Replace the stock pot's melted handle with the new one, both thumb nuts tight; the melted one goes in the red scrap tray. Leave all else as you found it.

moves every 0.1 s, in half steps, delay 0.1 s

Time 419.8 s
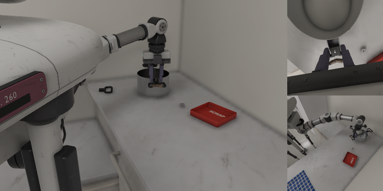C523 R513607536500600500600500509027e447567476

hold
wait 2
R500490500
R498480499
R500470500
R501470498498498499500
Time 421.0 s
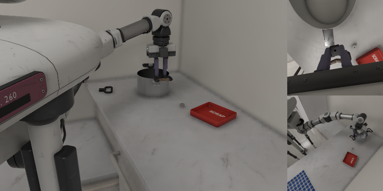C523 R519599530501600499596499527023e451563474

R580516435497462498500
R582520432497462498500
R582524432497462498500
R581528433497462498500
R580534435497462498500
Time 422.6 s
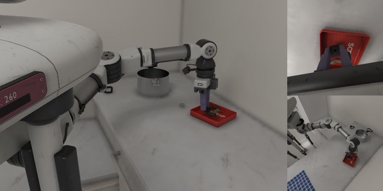C523 R559621497507600496550500586023e469571471

R500524500
R500528500
R500520500
R500514500
R500510500
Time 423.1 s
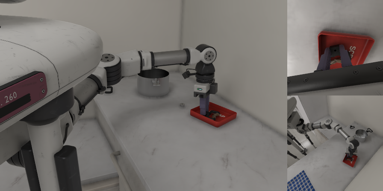C523 R559626497507600496551500586023e469573471

R500506500500498500500
R499506502500498500500
hold
R499504502
R500500500500500500500
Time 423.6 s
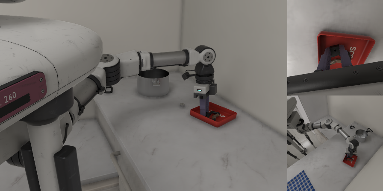C523 R559627497508600496550500587023e468573472

hold
hold
hold
R500500500500500500510
R500500500500500500508
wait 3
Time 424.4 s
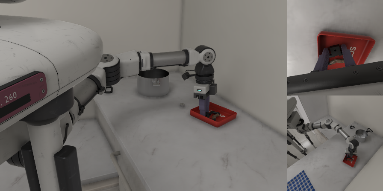C523 R559627497508600496550500587033e468573472

R499488502500500503500
R499472502500500503504
R497446500
R494424501500496500500
R484408508500492500500
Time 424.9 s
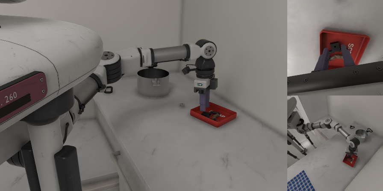C523 R558622497507600496550500587031e469571471

R470402518499490502500
R449410529500490503500
R432424539500488503500
R417450548500486503500
R408470554499486502500
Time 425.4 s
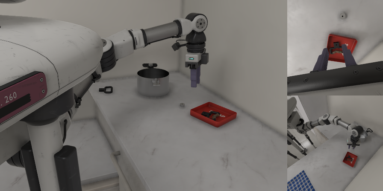C523 R547598504506600497541500591035e464560469

R404490556499486502500
R401502557500486503500
R403512555500486503500
R403516555500486503500
R403518558500486503500
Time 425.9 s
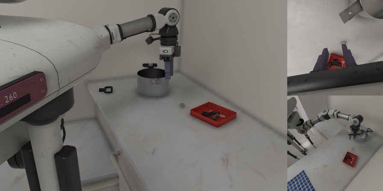C523 R522597518505600498529501596035e446557472

R403518558500486503500
R403518555500486503500
R403516555500486503500
R403516555500486503500
R404518556502488501500
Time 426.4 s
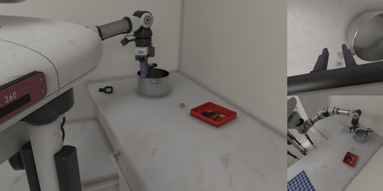C523 R497601533503600498517501599035e431559474

R403518558502486501500
R401518557500486503500
R403520555500486503500
R405522555500486503500
R404524556502486501500
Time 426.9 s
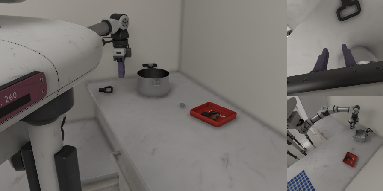C523 R473606547502600499505501600035e422562474

R405526555502486501500
R415530549502488501500
R430534541500488503500
R455536527500490503500
R477532515
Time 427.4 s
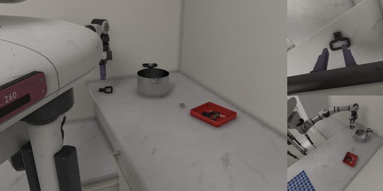C523 R451613560501600499494501600035e420568476

R492520504502496501500
hold
R500500500
hold
hold
R499514502
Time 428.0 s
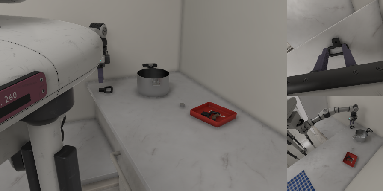C523 R450617561500600500491500600035e419570476

R498530503500502500500
R496544505
R496546505
R496538502
R499524502500500500479
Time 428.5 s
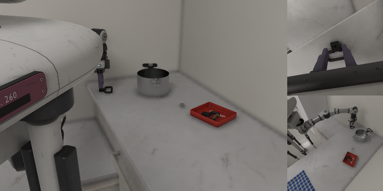C523 R449624562500600500492500600035e418574477

R500512500
hold
R500502500
R500502500
hold
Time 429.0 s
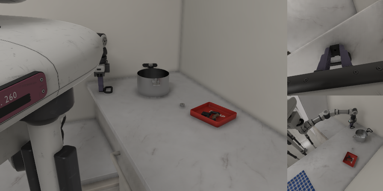C523 R449628562500600500492500600023e417575477

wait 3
R500488500500508500500
R501472498500516500500
R508450496500528500500
R518436493500538500500
R538428486500546500500
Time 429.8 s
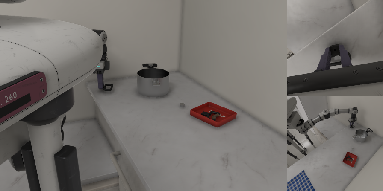C523 R449623561500600500503500600023e418573477

R555428479500550500500
R574436470500552500500
R585444466500552500500
R592454463500552500500
R594462463501552498500
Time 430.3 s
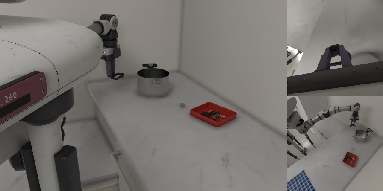C523 R464606555500600500545500589023e425565476

R597470459501554498500
R598474461500554500500
R598476461500552500500
R600478459498552499500
R597484459498552499500
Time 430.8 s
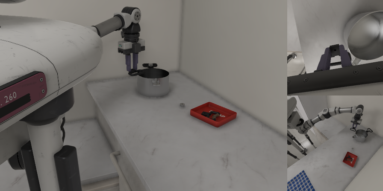C523 R489598545500600500581500559023e436561475

R594490463500552500500
R580500469500548500500
R562510476500542500500
R535520486501532498500
R515522493501524498500
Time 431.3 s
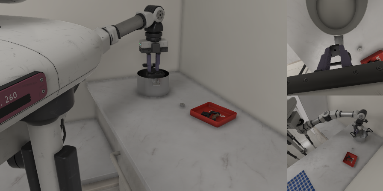C523 R510596536500600500598500519023e450561473

R503514500500514500500
hold
R500502500500500500500
hold
hold
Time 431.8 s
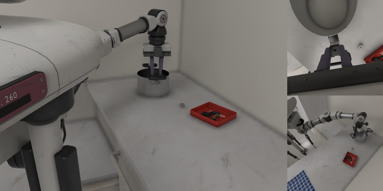C523 R513600536500600500600500508023e450563474

hold
R500504500
R500508500
R500510500
R500510500
R500510500
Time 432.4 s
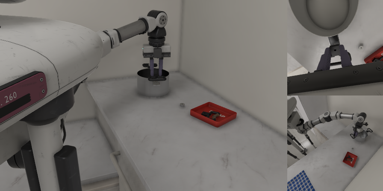C523 R513601536500600500600500508023e449563474

R500512500
R500510500
R500510500
R500510500
R500510500
